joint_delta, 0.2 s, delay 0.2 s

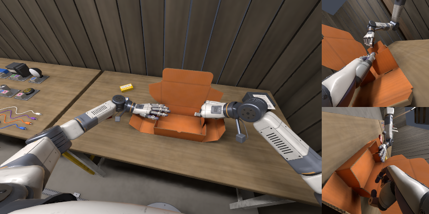R joints 36 45 -40 112 67 -59 -56, 541 -132 101, 52 3 -85, -1 100 3, 12, tips 17 27 106, 18 63 108, 7 44 65, -10 42 57, -22 41 52. L joints 41 39 -56 70 134 -63 -92, 536 118 9, -3 -59 -80, -7 80 -59, 28, tips 55 -104 74, 26 -140 101, 4 -153 102, -17 -144 97, -41 -124 84. Torso joints 681. Base. Camera 124 13 592, 66 11 -74, 17 -99 0

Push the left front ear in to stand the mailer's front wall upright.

R490533574461731488413529t497481510i497523509m500500509r500498506l501499505 L500488490477492490497506t509507504i500497496m500500501r500500500l499505504 T499 B500500500
